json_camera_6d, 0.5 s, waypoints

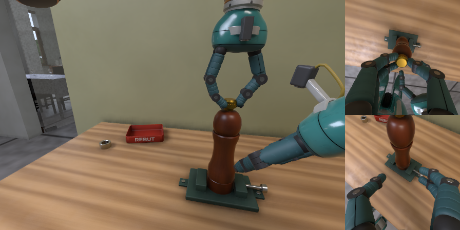R 148 71 260, -28 51 81, 90 -14 40, 71, tips 0 -45 146, 12 43 147, -12 43 147. L 114 -30 311, 0 95 32, 100 3 -8, 16, tips 0 17 145, 12 -16 146, -12 -16 146. Base. Head 20 19. Camera 294, 0 -94 -33
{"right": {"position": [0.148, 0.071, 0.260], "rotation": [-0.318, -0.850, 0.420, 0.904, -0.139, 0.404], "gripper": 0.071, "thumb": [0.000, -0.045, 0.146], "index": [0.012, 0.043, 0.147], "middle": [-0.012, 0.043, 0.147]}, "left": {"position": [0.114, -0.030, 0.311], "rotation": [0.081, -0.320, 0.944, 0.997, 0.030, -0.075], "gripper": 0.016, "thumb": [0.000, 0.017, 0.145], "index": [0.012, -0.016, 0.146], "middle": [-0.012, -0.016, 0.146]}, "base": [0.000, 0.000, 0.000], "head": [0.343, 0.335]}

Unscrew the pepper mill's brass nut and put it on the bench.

{"right": {"position": [0.148, 0.071, 0.260], "rotation": [-0.318, -0.850, 0.419, 0.904, -0.139, 0.404], "gripper": 0.071, "thumb": [0.000, -0.045, 0.146], "index": [0.012, 0.044, 0.147], "middle": [-0.012, 0.044, 0.147]}, "left": {"position": [0.114, -0.031, 0.310], "rotation": [0.077, -0.322, 0.944, 0.997, 0.028, -0.071], "gripper": 0.030, "thumb": [0.000, 0.025, 0.145], "index": [0.012, -0.024, 0.147], "middle": [-0.012, -0.024, 0.147]}, "base": [0.000, 0.000, 0.000], "head": [0.343, 0.335]}
